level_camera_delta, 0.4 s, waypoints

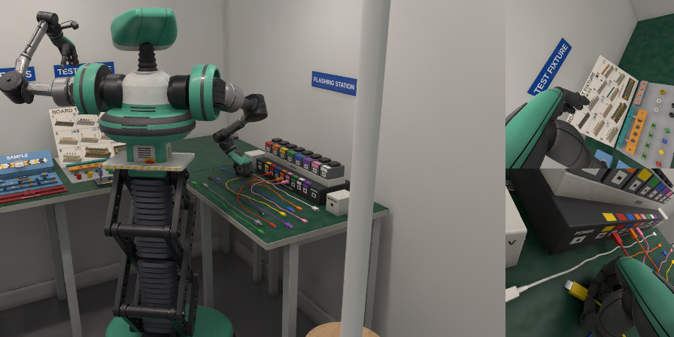R -43 767 2119, 1 100 0, 89 -1 -45, 0, tips 17 39 107, 19 56 108, 6 43 74, -10 40 66, -22 39 60. L -784 253 2117, 0 100 0, -12 0 -99, 96, tips 15 12 123, 21 -106 124, 4 -106 125, -13 -107 122, -28 -104 102. Base. Camera 763, 0 32 95, 100 0 0

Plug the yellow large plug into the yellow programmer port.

R498503501500499501501t504522484i505479484m500500497r500500497l501500497 L500500501 B500500500
